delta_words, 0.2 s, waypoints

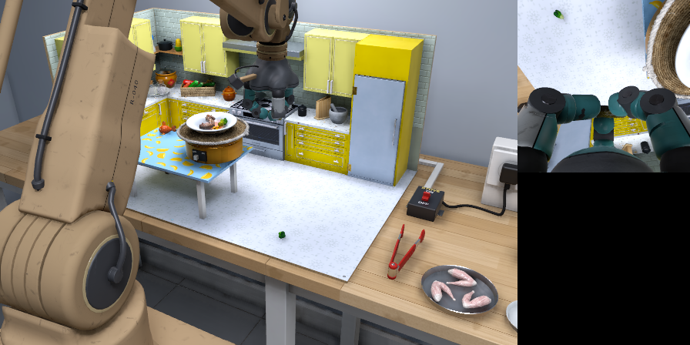R 18 391 986, -2 100 -1, -27 0 96, 13, tips 0 -15 108, 15 8 111, -16 9 111. Camera 615, -1 47 88, 100 2 0

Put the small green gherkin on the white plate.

R left 24 up 47 away 7 cw 9 close 13t500503498i495497496m507496494
